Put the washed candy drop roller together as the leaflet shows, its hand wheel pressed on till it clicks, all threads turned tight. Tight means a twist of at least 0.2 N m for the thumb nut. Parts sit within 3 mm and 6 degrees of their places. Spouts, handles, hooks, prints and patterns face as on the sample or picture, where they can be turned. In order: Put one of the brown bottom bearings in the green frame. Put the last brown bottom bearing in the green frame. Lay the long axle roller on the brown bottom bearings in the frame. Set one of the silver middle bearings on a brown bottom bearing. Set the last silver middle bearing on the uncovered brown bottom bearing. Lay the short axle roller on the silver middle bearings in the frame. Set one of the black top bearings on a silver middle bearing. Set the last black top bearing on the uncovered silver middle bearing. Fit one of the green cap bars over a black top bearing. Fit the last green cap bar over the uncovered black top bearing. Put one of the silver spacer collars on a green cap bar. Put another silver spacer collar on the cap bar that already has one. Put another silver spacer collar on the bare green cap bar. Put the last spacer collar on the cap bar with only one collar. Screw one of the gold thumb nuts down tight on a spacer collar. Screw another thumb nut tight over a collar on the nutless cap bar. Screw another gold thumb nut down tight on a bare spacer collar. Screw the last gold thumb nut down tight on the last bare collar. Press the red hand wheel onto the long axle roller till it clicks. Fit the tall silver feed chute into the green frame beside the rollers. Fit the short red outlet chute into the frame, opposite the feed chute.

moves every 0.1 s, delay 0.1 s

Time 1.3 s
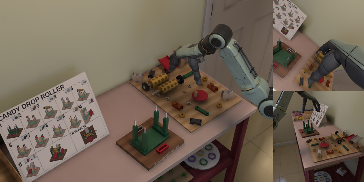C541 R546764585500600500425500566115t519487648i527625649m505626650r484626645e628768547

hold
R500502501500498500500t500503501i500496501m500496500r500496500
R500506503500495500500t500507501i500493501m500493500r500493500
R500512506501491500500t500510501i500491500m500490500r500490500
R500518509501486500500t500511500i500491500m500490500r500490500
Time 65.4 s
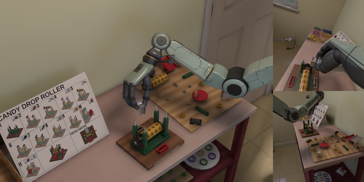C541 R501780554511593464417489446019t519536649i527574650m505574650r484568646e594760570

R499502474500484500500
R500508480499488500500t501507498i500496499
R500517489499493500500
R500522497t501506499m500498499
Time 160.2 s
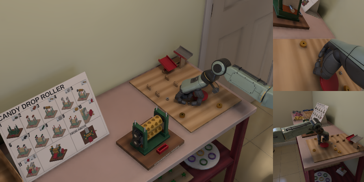C541 R558835616500600500402500520010t523535629i524577630m507552590r487548580e653778558

Rt500502500i500499501
Rt500505500i500496501
hold
Ri500495500
Ri500495500
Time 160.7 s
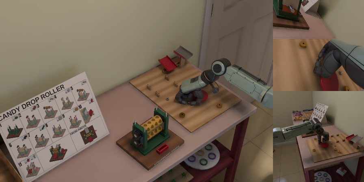C541 R558835617500600500402500520004t523540629i524574631m507552590r487548580e653778558

Ri500495500
Rt500499499i500499500
Rt500504497i501496498m501500497r500500497
Rt501509495i502492495m501500496r500500496
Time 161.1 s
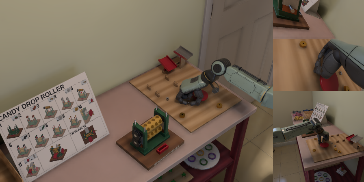C541 R558835617500600500402500520003t523539629i524571630m508552590r487548580e653778558

Rt501509495i502491495
Rt501511496i501490496m500500496r500500496
R500498500i501490496m500500496
R500495500m500500496r500500497
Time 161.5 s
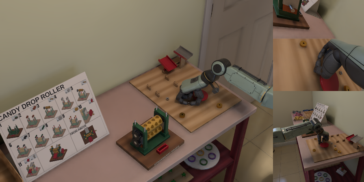C541 R559835616500600500402500520001t523541628i524570630m508552584r487549575e653778558

R500492500m500500496r500501497
R500488500m500500496r500501497
R499480499
R497472497500501500500m500501497r500501497
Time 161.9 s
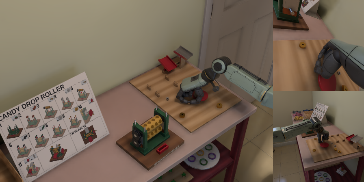C541 R559831616500600500402500520001t522541628i524570630m508552579r487549571e653778558

R488470488
R478470477500501500500
R472472471500502500500m500501499r500502499
R471474469
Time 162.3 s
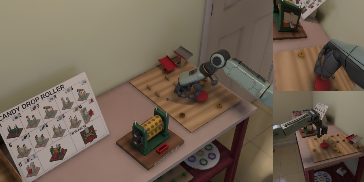C541 R552817609500600500402500521001t522541628i524570630m508553577r487550568e650778558

R471475469500501501500
R471475469500502501500
R471474469499502501500
R471474470499501501500
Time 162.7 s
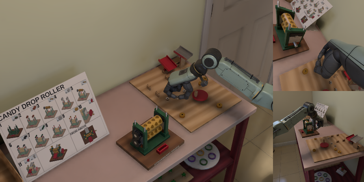C541 R539806595499600501403499524002t522541628i524570630m508554576r487552568e642776557

R472473470500501501500
R473472471500501501500
R475477473500501501500
R478485476499501501500
